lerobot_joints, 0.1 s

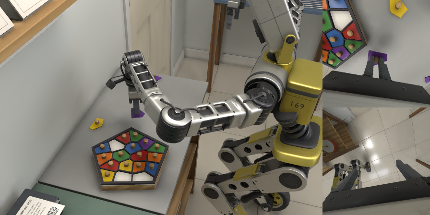R joints 155 87 -127 108 -78 116 -158, 320 -440 152, 0 0 -100, 0 -100 0, 110. L joints 104 55 -92 97 99 -98 74, 456 277 91, 0 -1 -100, 53 -85 1, 14. Torso joints 238. Base. Camera -47 1096 901, 34 -69 -64, -90 -44 0
{"right_j1.pos": 154.7, "right_j2.pos": 87.3, "right_j3.pos": -126.9, "right_j4.pos": 107.6, "right_j5.pos": -78.3, "right_j6.pos": 115.5, "right_j7.pos": -158.0, "right_grip.pos": 100, "left_j1.pos": 103.8, "left_j2.pos": 55.0, "left_j3.pos": -92.1, "left_j4.pos": 96.6, "left_j5.pos": 99.3, "left_j6.pos": -97.9, "left_j7.pos": 73.9, "left_grip.pos": 13, "t1.pos": 237.7, "forward.pos": 0.0, "left.pos": 0.0, "turn_left.pos": 0.0}

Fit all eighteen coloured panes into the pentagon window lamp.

{"right_j1.pos": 154.7, "right_j2.pos": 87.3, "right_j3.pos": -126.9, "right_j4.pos": 107.6, "right_j5.pos": -78.3, "right_j6.pos": 115.5, "right_j7.pos": -158.0, "right_grip.pos": 100, "left_j1.pos": 103.4, "left_j2.pos": 61.2, "left_j3.pos": -91.6, "left_j4.pos": 92.1, "left_j5.pos": 97.0, "left_j6.pos": -100.0, "left_j7.pos": 68.8, "left_grip.pos": 0, "t1.pos": 237.7, "forward.pos": 0.0, "left.pos": 0.0, "turn_left.pos": 0.0}
